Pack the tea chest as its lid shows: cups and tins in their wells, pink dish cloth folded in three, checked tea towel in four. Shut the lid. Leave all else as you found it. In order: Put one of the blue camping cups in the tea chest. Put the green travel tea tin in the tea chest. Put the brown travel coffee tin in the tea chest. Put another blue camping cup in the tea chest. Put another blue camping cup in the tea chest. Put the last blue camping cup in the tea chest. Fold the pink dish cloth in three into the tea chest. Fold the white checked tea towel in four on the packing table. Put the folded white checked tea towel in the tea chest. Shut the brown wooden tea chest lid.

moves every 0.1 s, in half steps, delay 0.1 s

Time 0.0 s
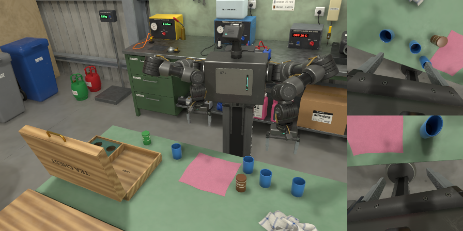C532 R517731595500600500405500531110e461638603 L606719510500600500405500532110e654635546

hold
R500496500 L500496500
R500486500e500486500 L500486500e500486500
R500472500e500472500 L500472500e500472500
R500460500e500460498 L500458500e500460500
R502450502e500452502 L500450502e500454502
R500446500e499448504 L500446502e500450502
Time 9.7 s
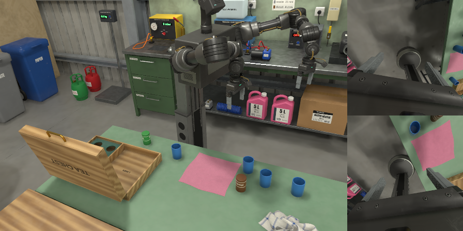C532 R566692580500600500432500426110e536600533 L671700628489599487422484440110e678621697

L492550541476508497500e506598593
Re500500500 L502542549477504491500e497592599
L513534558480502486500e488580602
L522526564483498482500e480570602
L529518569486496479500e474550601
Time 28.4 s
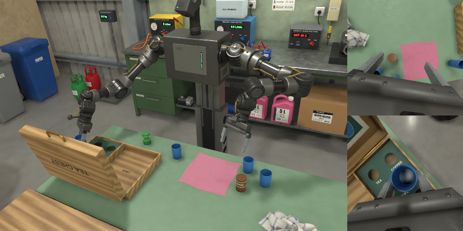C532 R340742590464590476445500584055e393696663 L551713517468590471433500574110e632653547

hold
hold
hold
R506520499
R513538498
R515548499
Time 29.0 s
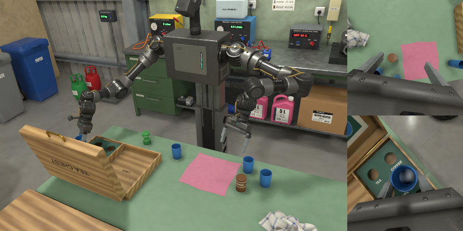C532 R341746589464590476445500584055e394697664 L551713517468590471433500574110e632653547

R508542500
R504538501
R502532500
R502528500
R502530500
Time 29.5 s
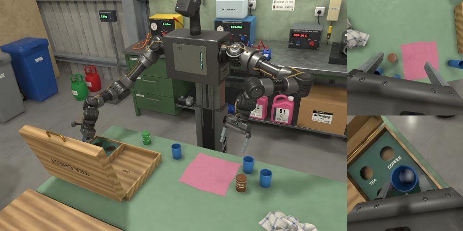C532 R342754589464590476445500584055e395700666 L551713517468590471433500574110e632653547

R500536500
R500540500
R500528500
hold
hold
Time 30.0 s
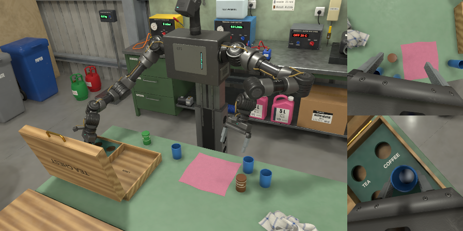C532 R342762589463590476445500584055e396701667 L551713517468590471433500574110e632653547

hold
R500504502500500498514
hold
hold
R500502500
R500492498
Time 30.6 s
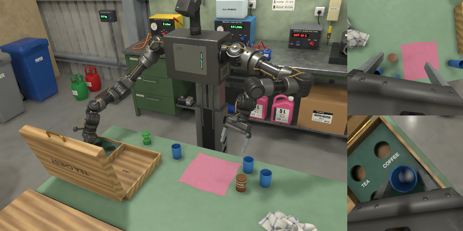C532 R342762590464590476445500584069e396701667 L551713517468590471433500574110e632653547

R504454501
R510418502500498500500
R529416508498488502500e496500507
R552444514498476502500
R573474525495468503500
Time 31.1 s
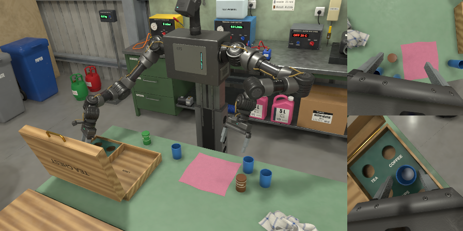C532 R346749590465590473441501581069e396702669 L551713517468590471433500574110e632653547

R584488527493464503500
R590496530493462503500e507518569
R590496528494462501500e484496578
R592498529494462501500e473480586
R594500529494462501500e471472586
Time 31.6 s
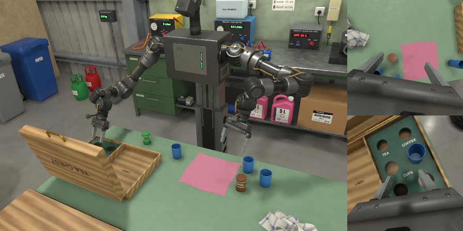C532 R367746597473587458419503559069e395705685 L551713517468590471433500574110e632653547

R596498529494460501500e469464584
R598498532494460501500e483476574
R596498531492460500500
R596498529492460500500
R594496529494460501500
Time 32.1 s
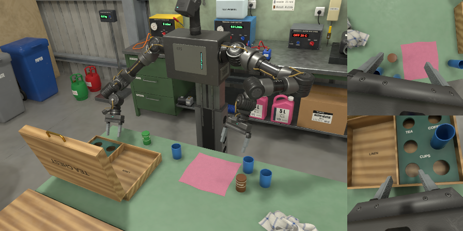C532 R388746604485584447405504532069e392700700 L551713517468590471433500574110e632653547

R594496529494462501500
R594498531493462503500
R592498531491462502500
R594496531492462500500
R596496531494460501500
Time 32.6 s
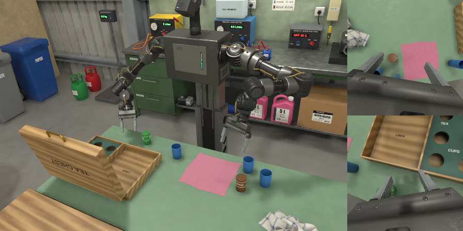C532 R414745612505580440400502495069e397702714 L551713517468590471433500574110e632653547

R590498530493462503500
R582498527493464503500
R554498517496476501500
R523498507
R505500503
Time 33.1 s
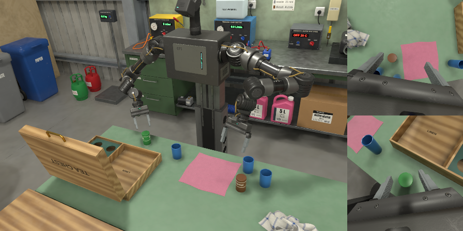C532 R432744618519577439405499469069e400703718 L551713517468590471433500574110e632653547

R504500503
hold
hold
hold
R501542496
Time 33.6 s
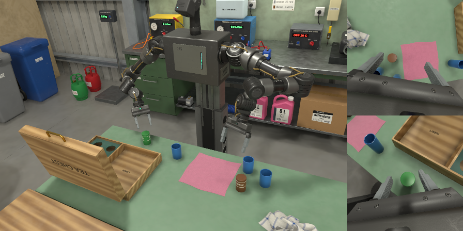C532 R433744619520577440405500468069e400703718 L551713517468590471433500574110e632653547

R501584494
R503600496
R500582500
R500548502
R500520502
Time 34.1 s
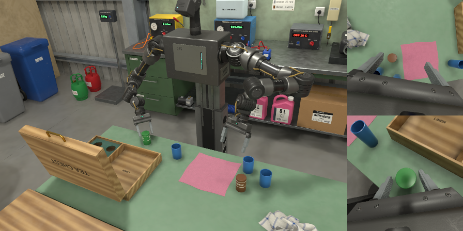C532 R434760618520577440405500468069e411711722 L551713517468590471433500574110e632653547

hold
hold
hold
R502500500500500500477
hold
hold
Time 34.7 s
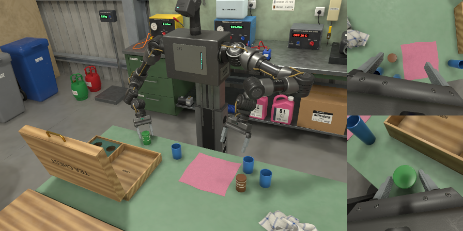C532 R434763618520577440405500468063e413712723 L551713517468590471433500574110e632653547

hold
R500500500500500500494
hold
R498476500
R495432495500502500500
R482398486500510500500
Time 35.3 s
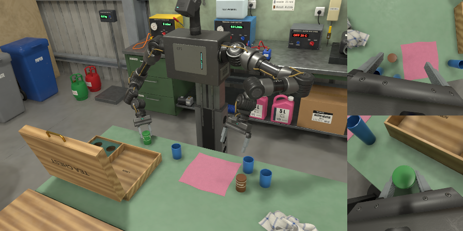C532 R434760618520577440405500469050e410710721 L551713517468590471433500574110e632653547

R468392475500518500500
R449406459500526498500
R432426444500530500500
R418452433500530500500
R411478427500528500500
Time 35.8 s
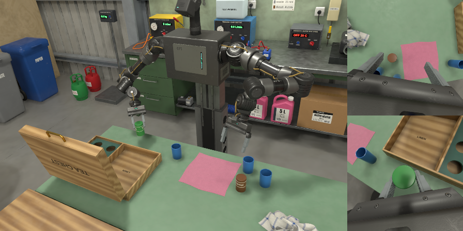C532 R422737609508577437401500487050e394701705 L551713517468590471433500574110e632653547

R407492422500528500500
R407498422500528500500
R407498424500528502500e503508433
R409498425500528502500
R409498425500528502500
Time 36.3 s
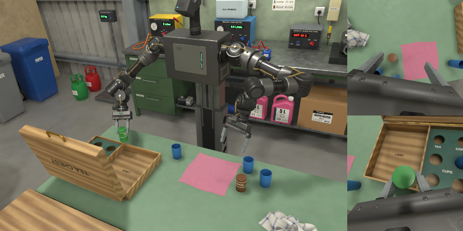C532 R399736589493577437401500511050e393702688 L551713517468590471433500574110e632653547

R407498422498528500500
R407498424498528500500
R407498426500528502500
R409498427500528502500
R409498425500528502500
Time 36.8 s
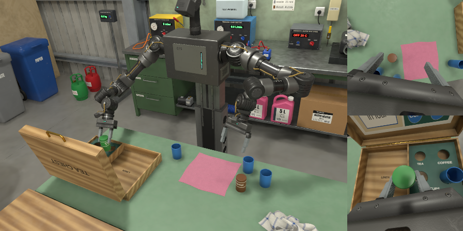C532 R378735572480577440405500532050e393700674 L551713517468590471433500574110e632653547

R411502427500528500500
R410504429500528502500
R426514442500522502500
R452528464500512502500
R479530484
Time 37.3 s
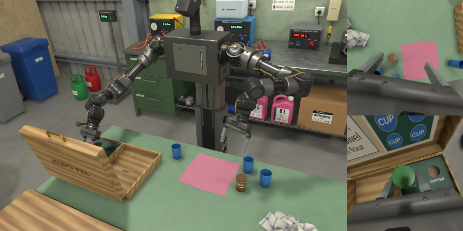C532 R356737553466577446416500554050e394692652 L551713517468590471433500574110e632653547

R493522496
R498508500
R498506500
hold
R500502500
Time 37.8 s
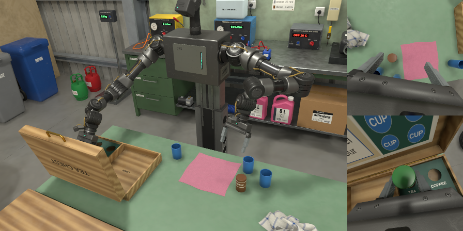C532 R354740551466577446416500554050e395692651 L551713517468590471433500574110e632653547

hold
hold
hold
hold
hold
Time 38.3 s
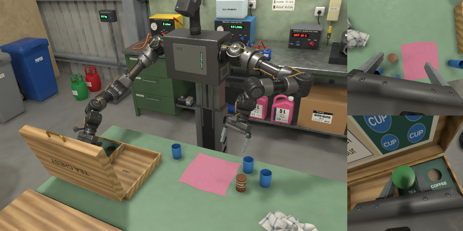C532 R354741551466577446416500554050e395692651 L551713517468590471433500574110e632653547

R499520504
R500540508
R500550508
R499544506
R500534502
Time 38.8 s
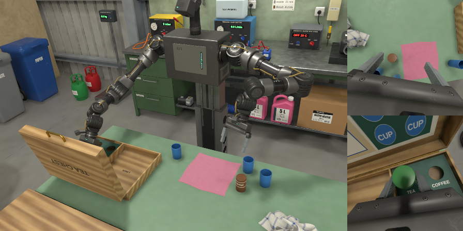C532 R354748552466577446416500554050e396694652 L551713517468590471433500574110e632653547

R502530500
R502528500
R502530500
R500536500
R500538500
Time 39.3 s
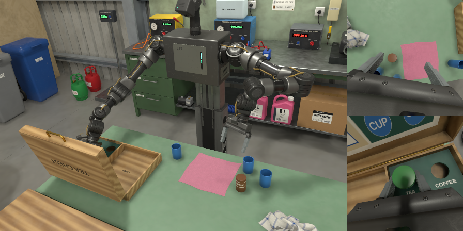C532 R354756552466577446416500554050e398696651 L551713517468590471433500574110e632653547

R500528502
hold
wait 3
R500502502
hold
hold
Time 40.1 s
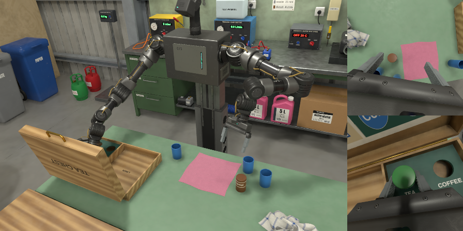C532 R354761552465577446416500554050e400697650 L551713517468590471433500574110e632653547

R500502502500500500519
hold
hold
hold
R500474498
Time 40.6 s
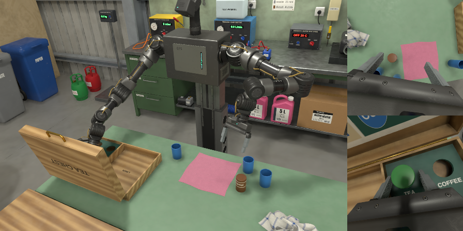C532 R353761553465577446416500554069e400697650 L551713517468590471433500574110e632653547

R502430498e477484514
R522408492500498500500e476484516
R558424483500496500500e493498507
R593456472500494500500
R609480465500492500500
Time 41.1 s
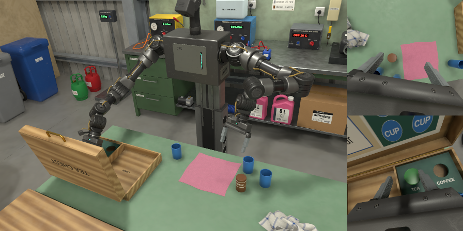C532 R363745550466577445415500552069e398696653 L551713517468590471433500574110e632653547

R616492460500492500500
R616498462500492500500
R617498464500492498500
R617498466500492498500e539516469
R615496464500492500500
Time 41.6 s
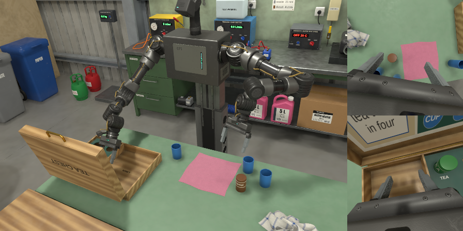C532 R390744541470577444412500547069e406702648 L551713517468590471433500574110e632653547

R613498463500492500500
R618498462500492500500
R615498464500492500500
R615498464500492500500
R615496464500492500500e545496456
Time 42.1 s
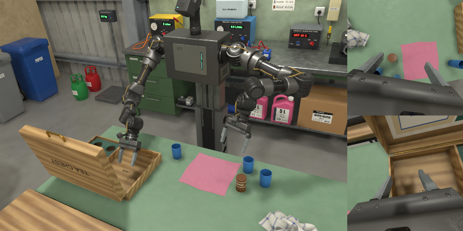C532 R422744532474577442408500540069e420705637 L551713517468590471433500574110e632653547

R615496466500492500500
R615498466500492500500
R615500466500492500500
R615496464500492500500
R591496471500494500500
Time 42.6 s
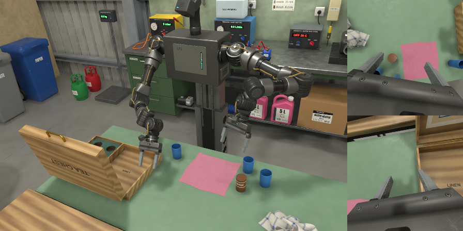C532 R448743524478577440406500535069e430703629 L551713517468590471433500574110e632653547

R548498485
R511500498
hold
hold
hold
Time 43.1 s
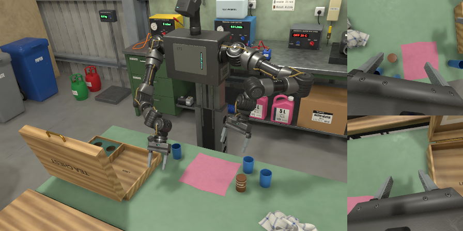C532 R457743521479577440406500533069e437702624 L551713517468590471433500574110e632653547

hold
R502500498
hold
hold
hold
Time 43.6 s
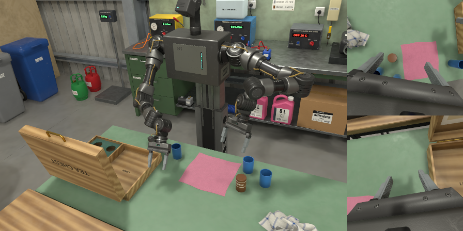C532 R457743521479577440406500533069e437702624 L551713517468590471433500574110e632653547

hold
hold
B500500503
B500500511
B500500525
R504498499 L504500501 B500500539
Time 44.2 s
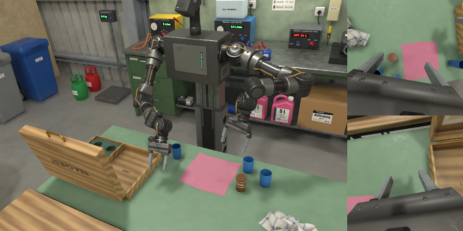C532 R459743520480577440405500532069e437702623 L552713517468590471432500573110e633653548

B500500552
R506498499 L506500501 B500500561
B500500570
R502500500 L502498502 B500500576
R502498500500498500500 B500500579
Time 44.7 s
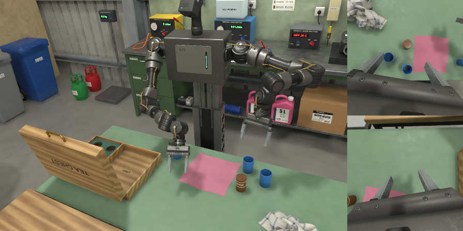C532 R493743508493577437401500511069e452702602 L585713526475590465418500557110e660653577

B500500580
B500500579
B500500576
B500500571
R496500501 B500500562
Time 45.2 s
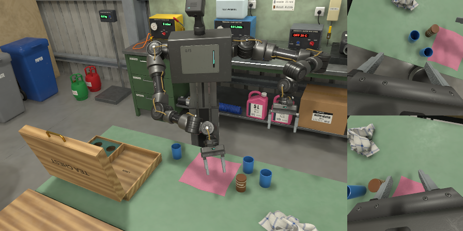C532 R540743505511577437402500482069e474702584 L623713548486590459405500532110e681652617

B500500551
L496500499 B500500541
R496500499 L496500497 B500500528
L496500497 B500500514
R494500499500502500500 L495500495
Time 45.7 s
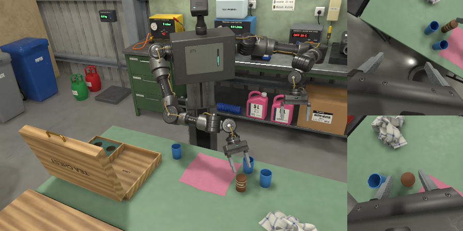C532 R564743509521577440406500467069e485702577 L640713564492590457401499517110e686653637

L495498497
hold
R500500500
hold
hold
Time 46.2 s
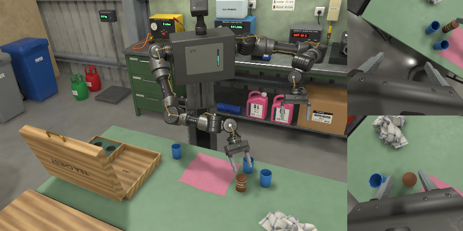C532 R564743509520577440405500468069e485702577 L640713563492590458401500517110e686653636

L500500500
hold
hold
hold
R496520497
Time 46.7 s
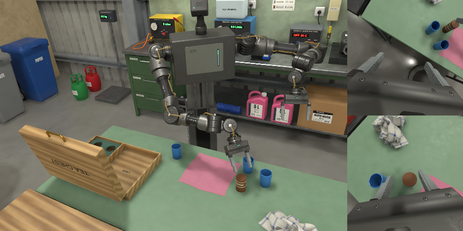C532 R564743509520577440405500468069e485702577 L640713563492590458401500517110e686653636

R493540493
R489560492
R491566492
R495572497
R498568500
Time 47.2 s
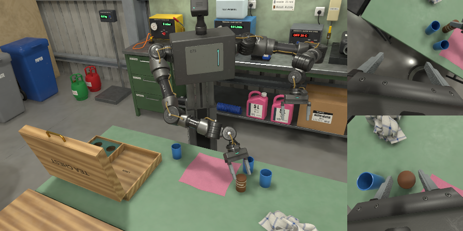C532 R562757507520577440405500468069e485703578 L640713563492590458401500517110e686653636

R500546502
hold
hold
hold
hold
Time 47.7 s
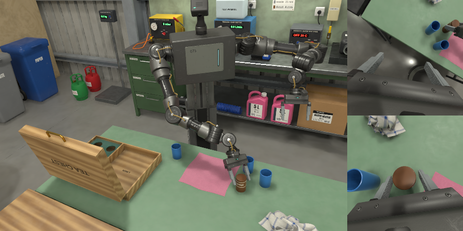C532 R562763507520577440405500468069e486703579 L640713563492590458401500517110e686653636

R500500500500500500477
hold
hold
hold
hold
hold
